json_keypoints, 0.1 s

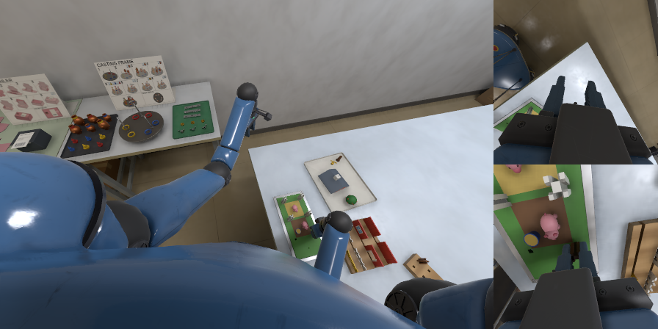R 295 -264 44, -1 0 -100, 44 -90 0, 15. L 653 130 251, 12 -2 -99, 94 -33 12, 36. Base. Camera 97 15 850, 51 12 -85, 23 -97 0
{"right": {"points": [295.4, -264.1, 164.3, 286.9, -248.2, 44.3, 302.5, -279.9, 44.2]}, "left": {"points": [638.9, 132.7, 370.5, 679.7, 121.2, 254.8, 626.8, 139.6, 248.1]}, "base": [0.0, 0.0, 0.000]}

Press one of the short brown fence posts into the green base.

{"right": {"points": [295.4, -264.0, 155.2, 290.3, -254.9, 35.2, 299.3, -273.1, 35.2]}, "left": {"points": [638.9, 132.6, 370.6, 679.7, 121.1, 254.8, 626.8, 139.6, 248.1]}}
